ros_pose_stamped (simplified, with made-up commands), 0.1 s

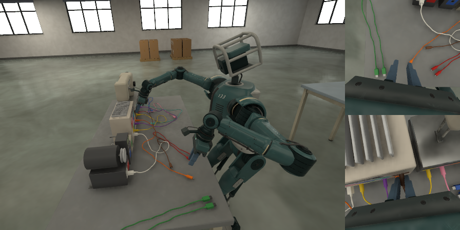R 629 -258 124, 45 -1 -89, -1 -100 1, 12. L 355 371 159, 37 -6 -93, -17 -99 -1, 23. Base. Camera 485 957 672, -9 -89 -45, -99 11 -3
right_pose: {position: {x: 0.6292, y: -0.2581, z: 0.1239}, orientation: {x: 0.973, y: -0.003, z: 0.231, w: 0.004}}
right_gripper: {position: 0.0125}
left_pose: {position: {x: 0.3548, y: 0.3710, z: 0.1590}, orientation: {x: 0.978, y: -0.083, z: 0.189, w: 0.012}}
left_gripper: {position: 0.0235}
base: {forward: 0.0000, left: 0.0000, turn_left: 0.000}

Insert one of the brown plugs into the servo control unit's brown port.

right_pose: {position: {x: 0.6308, y: -0.2576, z: 0.1236}, orientation: {x: 0.971, y: -0.003, z: 0.240, w: 0.003}}
right_gripper: {position: 0.0005}
left_pose: {position: {x: 0.3553, y: 0.3710, z: 0.1589}, orientation: {x: 0.978, y: -0.083, z: 0.189, w: 0.012}}
